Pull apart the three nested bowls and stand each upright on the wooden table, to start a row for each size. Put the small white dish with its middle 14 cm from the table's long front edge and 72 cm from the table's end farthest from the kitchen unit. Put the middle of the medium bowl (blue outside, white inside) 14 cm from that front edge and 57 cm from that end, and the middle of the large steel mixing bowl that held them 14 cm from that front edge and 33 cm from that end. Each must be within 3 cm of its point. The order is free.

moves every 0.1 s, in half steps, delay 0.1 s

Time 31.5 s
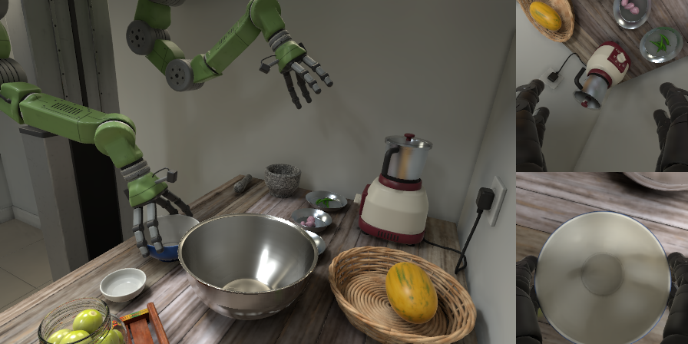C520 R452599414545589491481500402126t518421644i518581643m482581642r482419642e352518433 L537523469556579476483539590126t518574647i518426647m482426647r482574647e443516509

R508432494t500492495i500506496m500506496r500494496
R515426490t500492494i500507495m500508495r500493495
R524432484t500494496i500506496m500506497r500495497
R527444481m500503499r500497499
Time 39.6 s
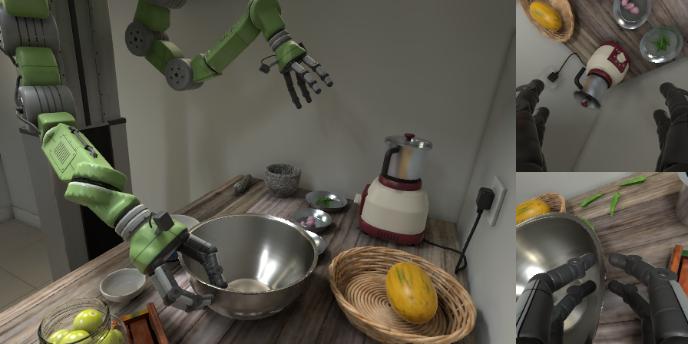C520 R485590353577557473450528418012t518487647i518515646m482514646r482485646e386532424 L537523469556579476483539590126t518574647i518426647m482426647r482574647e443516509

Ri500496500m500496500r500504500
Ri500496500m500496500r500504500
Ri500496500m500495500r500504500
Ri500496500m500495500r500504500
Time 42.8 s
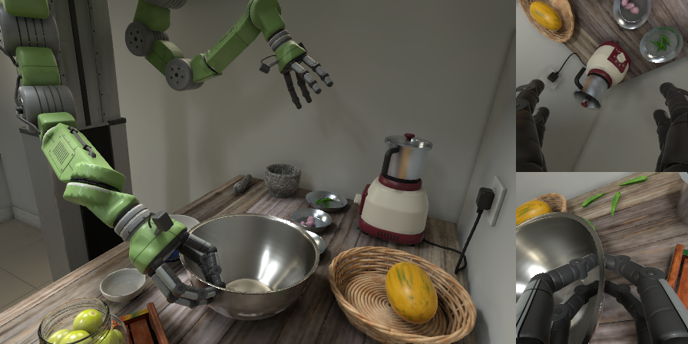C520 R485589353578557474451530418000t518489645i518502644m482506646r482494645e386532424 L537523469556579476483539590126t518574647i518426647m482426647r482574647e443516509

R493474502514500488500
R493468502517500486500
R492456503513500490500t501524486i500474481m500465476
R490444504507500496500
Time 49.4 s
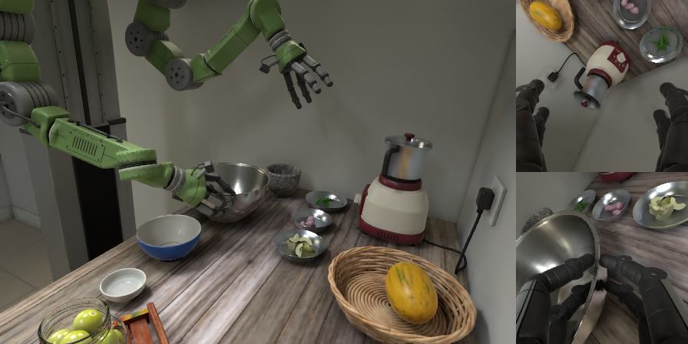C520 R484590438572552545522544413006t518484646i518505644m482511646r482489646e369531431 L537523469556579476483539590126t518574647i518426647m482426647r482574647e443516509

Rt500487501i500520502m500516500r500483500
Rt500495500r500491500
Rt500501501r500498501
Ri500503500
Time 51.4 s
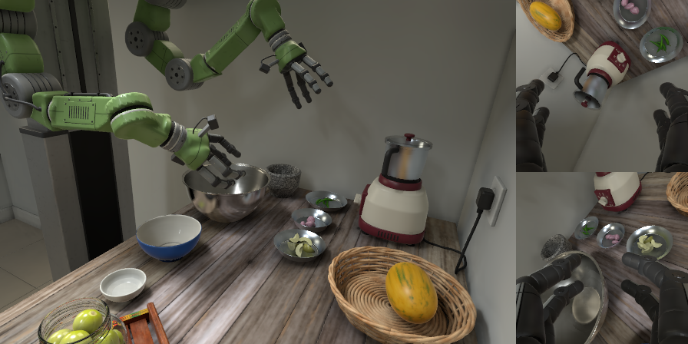C520 R488562426572552545523544413046t518469647i518531646m482531646r482469647e373526432 L537523469556579476483539590126t518574647i518426647m482426647r482574647e443516509

hold
hold
hold
hold
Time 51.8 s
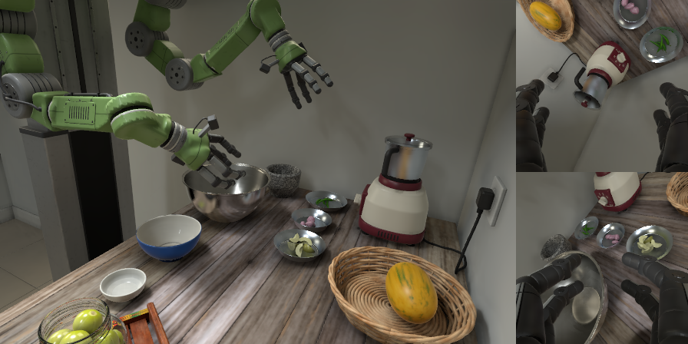C520 R488562426572552545523544413046t518469647i518531646m482531646r482469647e373526432 L537523469556579476483539590126t518574647i518426647m482426647r482574647e443516509

hold
hold
hold
hold
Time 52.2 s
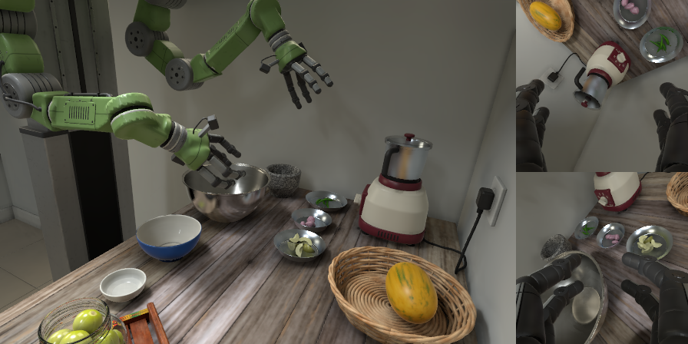C520 R488562426572552545523544413046t518469647i518531646m482531646r482469647e373526432 L537523469556579476483539590126t518574647i518426647m482426647r482574647e443516509

done
